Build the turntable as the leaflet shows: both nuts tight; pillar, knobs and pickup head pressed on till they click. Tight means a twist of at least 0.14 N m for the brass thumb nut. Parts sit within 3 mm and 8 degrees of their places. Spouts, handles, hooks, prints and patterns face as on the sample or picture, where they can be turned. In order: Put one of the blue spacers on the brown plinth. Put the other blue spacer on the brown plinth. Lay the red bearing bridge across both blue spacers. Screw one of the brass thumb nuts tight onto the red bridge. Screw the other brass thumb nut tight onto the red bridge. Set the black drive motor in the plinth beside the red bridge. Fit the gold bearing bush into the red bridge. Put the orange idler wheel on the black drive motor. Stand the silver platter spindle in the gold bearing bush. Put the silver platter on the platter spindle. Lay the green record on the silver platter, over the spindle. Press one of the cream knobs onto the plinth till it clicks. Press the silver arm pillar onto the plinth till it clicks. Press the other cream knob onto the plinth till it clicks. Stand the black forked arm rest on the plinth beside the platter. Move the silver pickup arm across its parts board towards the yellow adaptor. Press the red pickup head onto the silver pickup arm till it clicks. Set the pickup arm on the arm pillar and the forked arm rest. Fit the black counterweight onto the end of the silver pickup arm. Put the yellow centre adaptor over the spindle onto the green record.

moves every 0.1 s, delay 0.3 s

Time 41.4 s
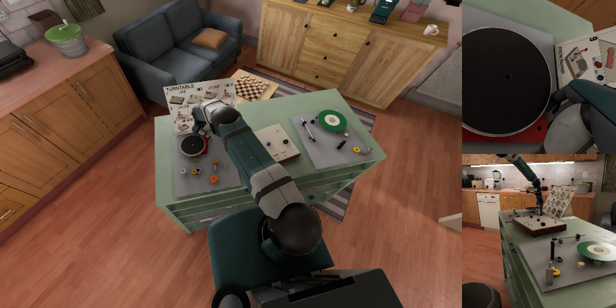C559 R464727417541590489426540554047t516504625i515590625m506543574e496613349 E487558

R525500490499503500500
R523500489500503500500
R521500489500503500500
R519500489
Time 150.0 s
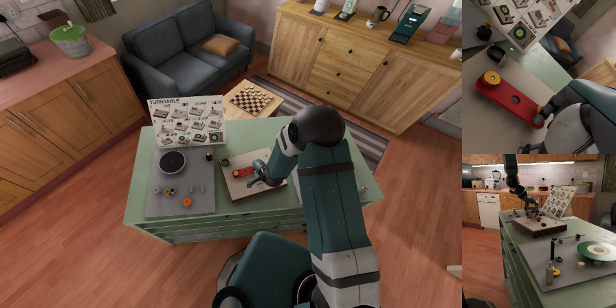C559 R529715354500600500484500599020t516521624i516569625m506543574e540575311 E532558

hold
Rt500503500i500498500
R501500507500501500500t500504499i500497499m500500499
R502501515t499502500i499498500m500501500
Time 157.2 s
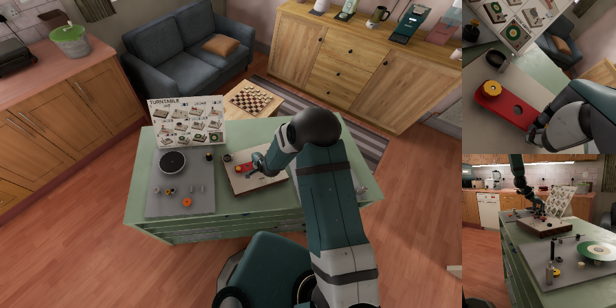C559 R529716365500600500486500599000t515541624i517551626m506544569e541579312 E532558

Rm500500501
Ri501495499
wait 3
Rt501504499
hold
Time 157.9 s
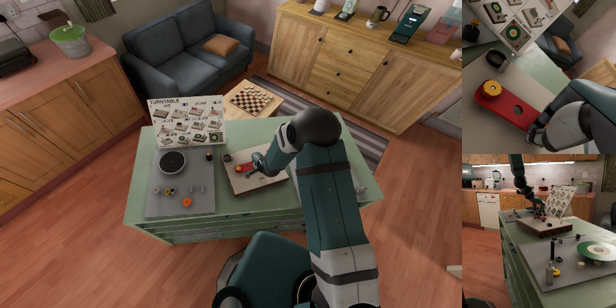C559 R529716365500600500486500599000t515541625i517552626m506544569e541579312 E532558

Rm500500501
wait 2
Rt500505498
Rt501508497i501491497
Rt501511496i502489496m500500497
Rt501511496i502488496
Rm500500497
Rt501509497i501491497m500500497
Rt501507498i501493498
Rt501506498i501494498m500501499
Rt501505499i500496499m500500501
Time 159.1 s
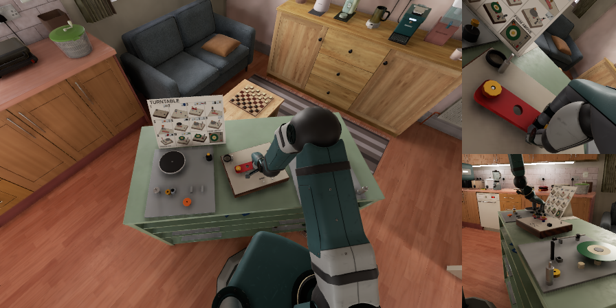C559 R529716365500600500486500599000t515541624i517551625m506544566e541579312 E532558

Rt501503499i500498499m500500504
Rt501504499i500497499m500499505
Rt501506498i501495498
Rt501505498m500500501
hold
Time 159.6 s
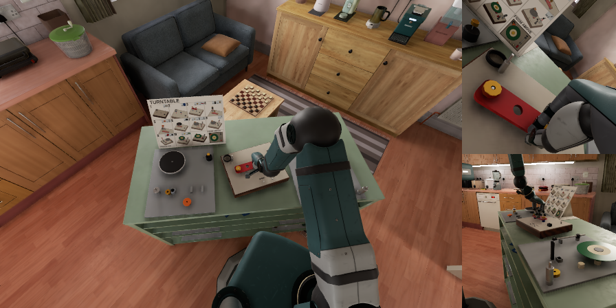C559 R529716365500600500486500599000t515540625i517552626m506544567e541579312 E532558

hold
Ri500495499
hold
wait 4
R500492501t501504499i501496499
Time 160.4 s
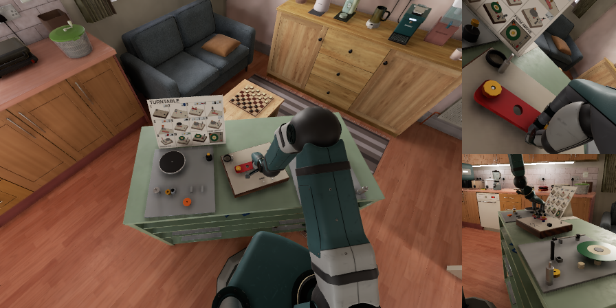C559 R529716365500600500486500599000t515541624i517552626m506544569e541579312 E532558

R501484503t501498500i500502500m500500501
R504486510500501500500t501489500i499513501m500500504
R507493516500502500500t500483500i498520501m500500505
R506498516500502500500i499517499
R504500512
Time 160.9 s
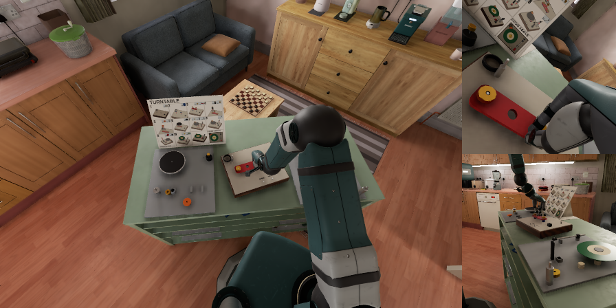C558 R530711367500600500486500599000t515538624i517554626m506544570e541575311 E532558

R502500506500501500500
hold
hold
hold
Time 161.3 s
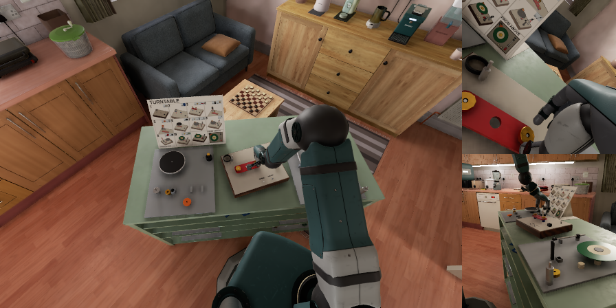C559 R532711372500600500488500599018t515524624i516570625m506544574e543576312 E532558

R501496499t500498500i499502500
R501494498
R501502497
R500512498
R500513499
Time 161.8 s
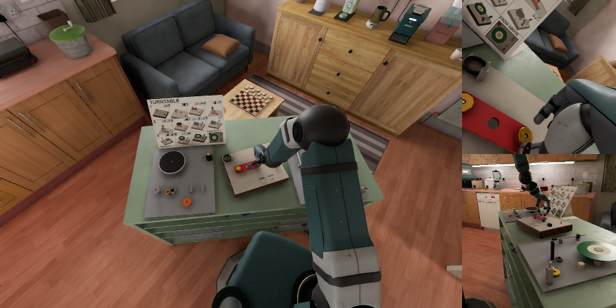C559 R532709372500600500488500599021t515522624i515572625m506544574e543575311 E532558

R500510499
R500505500
hold
R500500500
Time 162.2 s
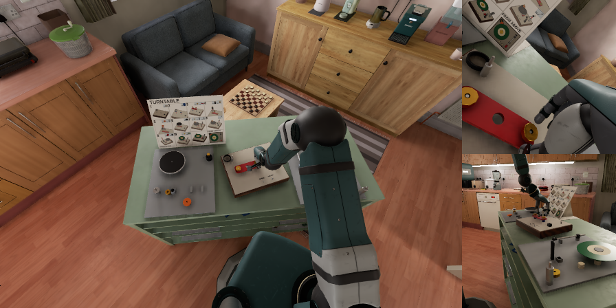C559 R532714371500600500488500599022t515521624i515572625m506544574e543579313 E532558

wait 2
R502500497
R504500495500501500500
R508500494
R510500494500502500500
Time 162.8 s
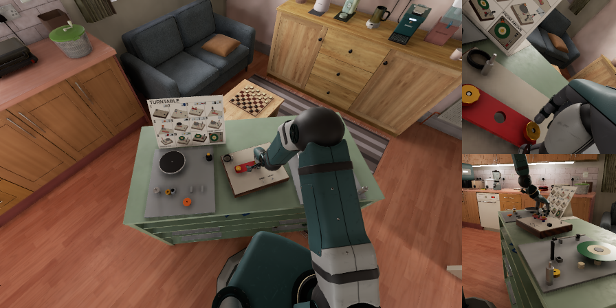C559 R532715371500600500488500599022t515521624i515572625m506544574e543579313 E532558

R509500492i501496500
R507500490500501500500
R504500488i501495500
R500500488i501494499
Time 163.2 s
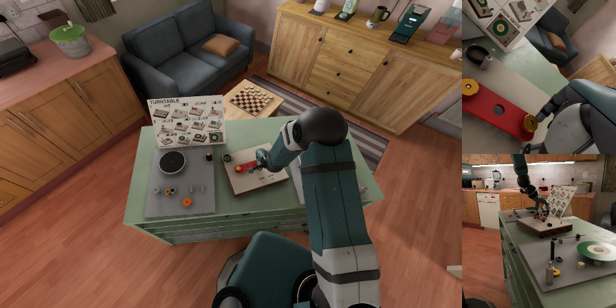C559 R535714369500600500491500600023t515521624i515576626m506544574e544578313 E532558

R496500488500499500500i501493499
R492501490500498500500
R490501494500498500500
R488500497500497500500
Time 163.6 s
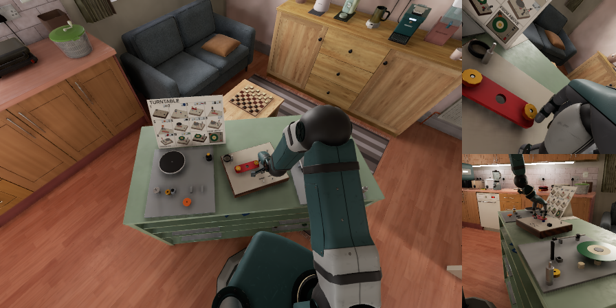C559 R536714364500600500491500600022t515521624i515573625m506544574e544577312 E532558

R488500500i499502500
R489500503499498500500i499503500
R491500507500498500500
R493500510i500503501
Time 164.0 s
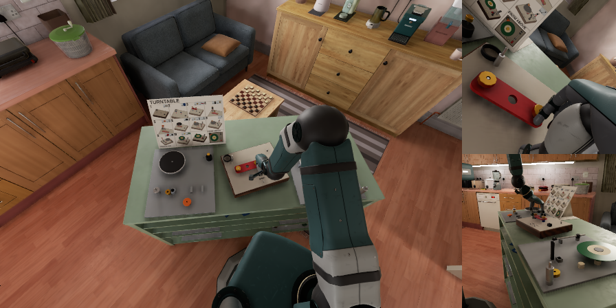C559 R532715362500600501488499599020t515521624i516569625m506544574e542577312 E532558

R497500511i500505501
R500500512
R504500512500501500500i499505501
R508500511500502500500
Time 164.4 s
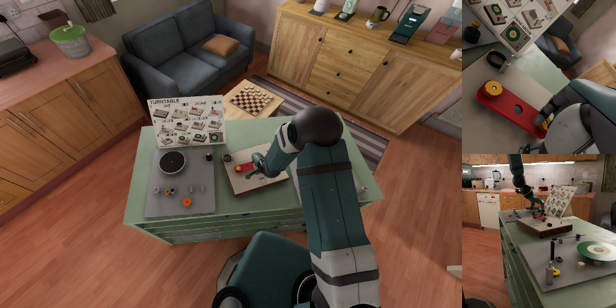C558 R529715365500600500486500599020t515521624i516569625m506544574e541578312 E532558

R509500509500502500500i498504500
R508500507500502500500
R505500503i499500500
Ri500498500
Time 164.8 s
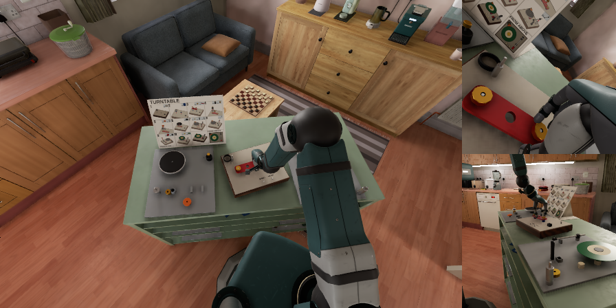C559 R531715370500600500487500599023t515521624i515574626m506544574e542579313 E532558

Ri501497500
hold
hold
R500502502t501504499i501494499m500500499
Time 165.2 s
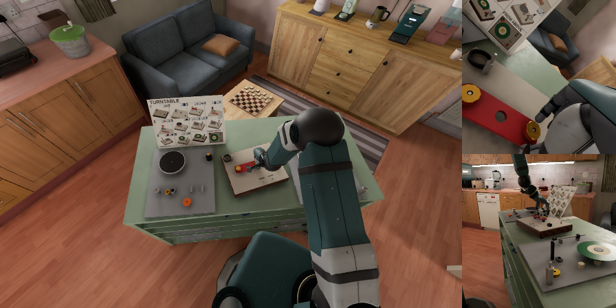C559 R532715371500600500488500599022t515521624i515573626m506544574e543579313 E532558

R499503504t500503500i500497500m500500501
R500502504t500503499i500496499m500500499
Rt500498500i499501500m500500501
Rt500502500i500496500m500500499
Rt501506499i501493499m500500497
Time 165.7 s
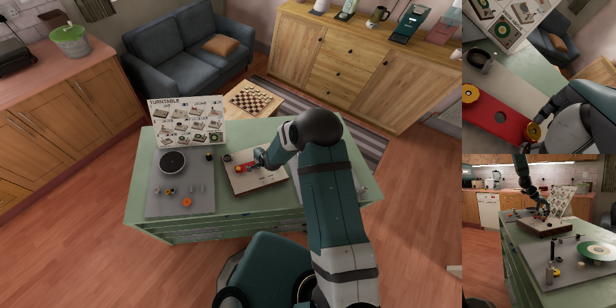C559 R532716372500600500488500599017t515524624i516570625m506543574e543580313 E532558

Rt500503500i500497500m500500501
Rt500503500i500499500m500500501
R500500499t499501501i499502500m500500502
Rt500502501
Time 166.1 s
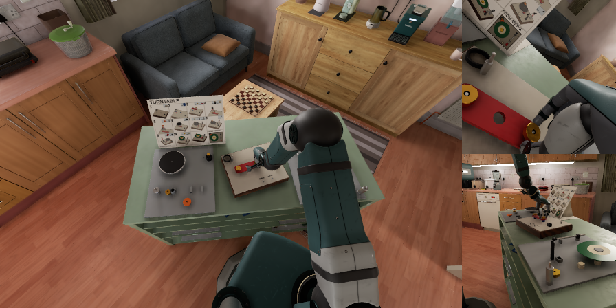C559 R532716372500600500488500599012t515527623i516566625m506543573e543580313 E532558

Rt500503500
Rt500504500i500501500
Rt500504500
Rt500501500i500499500
Rt500502499i500497500m500500498
Rm500500497
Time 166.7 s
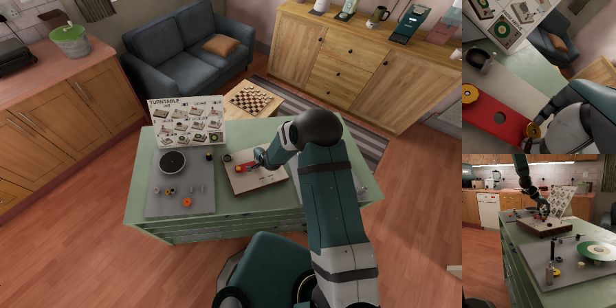C559 R532716372500600500488500599010t515530625i515568625m506543574e543581314 E532558

Rt500503499m500500497
Rm500500497
hold
hold
Ri500498499
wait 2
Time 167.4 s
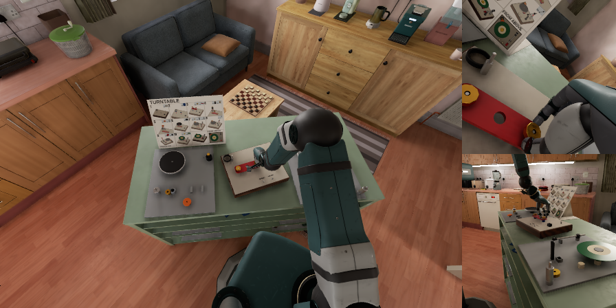C559 R532716372500600500488500599010t515530624i515567625m507543570e543580314 E532558

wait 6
Rt500501500i500499500m500500501
Rt500496500i500504500m500500503
Rt498495500i501505500
Rt493497500i507503500m500500503
Rt487502500i512498500m500501503
Rt485507500i514494500
Rt489508500i510492500
Rt497508500i504493500m500500501
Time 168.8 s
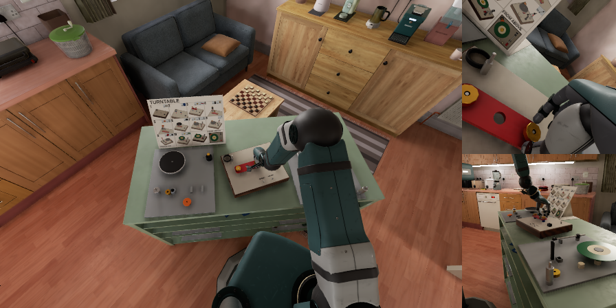C559 R532716372500600500488500599015t509527624i522570625m507544573e543580314 E532558

Rt503507499i498493499m500500501
Rt505507499i496494499m500500502
Rt504503500
Rt504502500i497498499
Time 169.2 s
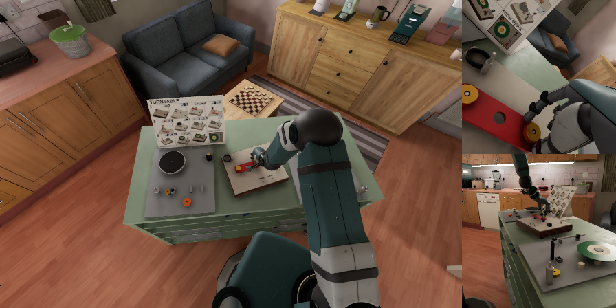C559 R532716372500600500488500599002t500536624i531561625m507544575e543580314 E532558

Rt505501500i496499499
Rt507500499i495501499
Rt509499499i494501499
Rt510500499i493500499
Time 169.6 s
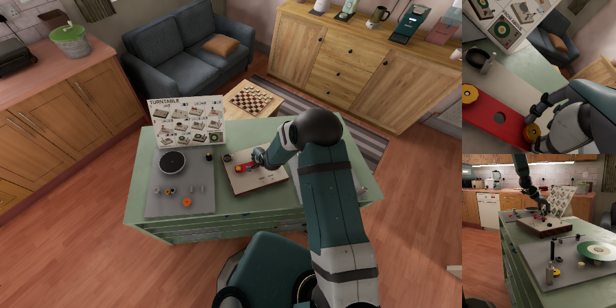C559 R532716372500600500488500599001t502536624i527561625m507544577e543580314 E532558

Rt510501499i492499499
Rt510503499i494498499
Rt508504499
Rt505500500i498501500
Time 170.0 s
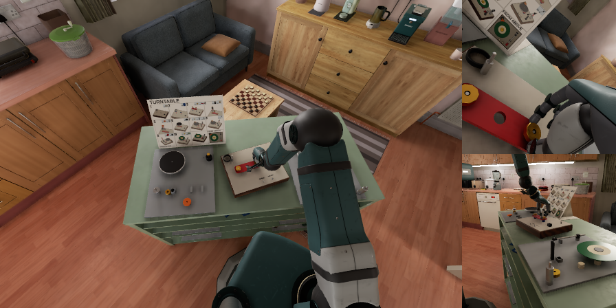C559 R532716372500600500488500599009t509531624i519566625m507544577e543581314 E532558

Rt503496500i499504500
Ri499505500
Rt496497500i503503500
Rt488500500i510500500
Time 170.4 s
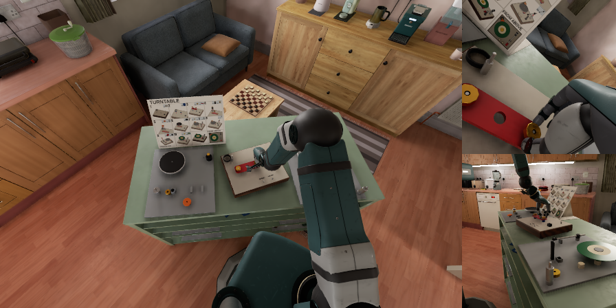C559 R532716372500600500488500599012t516529624i515568625m507544577e543581314 E532558

Rt484505500i515495500
Rt485508500i514493500
Rt493508500i507492500
Rt500508500i500493500
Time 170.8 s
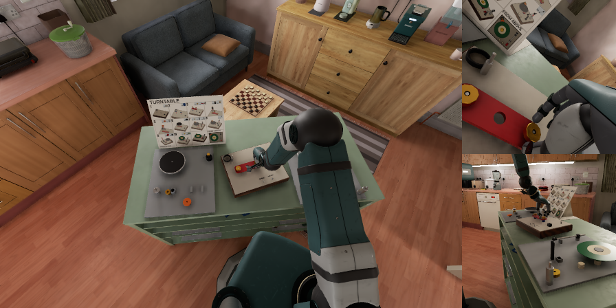C559 R532716372500600500488500599015t506527624i524569625m507544577e543580314 E532558

Rt505507499i496493499
Rt505505500
Rt505503500i497498500
Rt505502500i496499500
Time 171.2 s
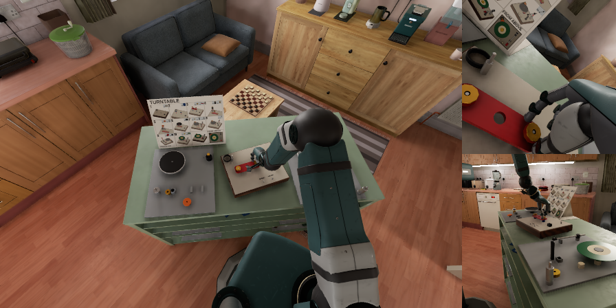C559 R532716372500600500488500599001t500536624i530560625m507544577e543580314 E532558

Rt506501499i495500499
Rt508500499i494500499
Rt509500499i493500499
Rt511501499i493499499
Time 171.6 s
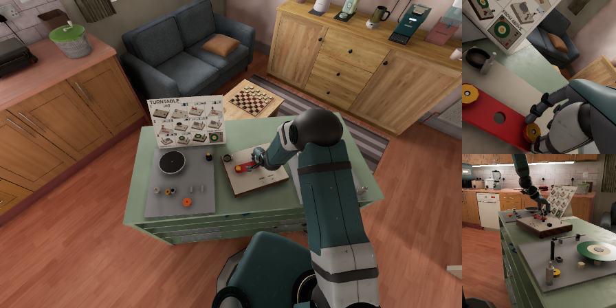C559 R532716372500600500488500599002t502535624i527562625m507544577e543580314 E532558

Rt510503499i493498499
Rt509504499
Rt505500500i497500500
Rt503498500i498503500
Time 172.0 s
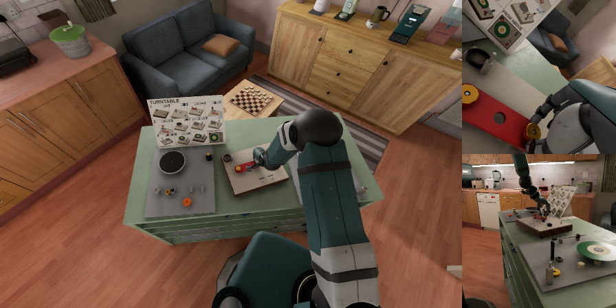C559 R532716372500600500488500599010t511530624i518566625m507544577e542581314 E532558

Rt503496500i499505500
Rt499496500i501504500
Rt492499500i508501500
Rt485503500i514497500
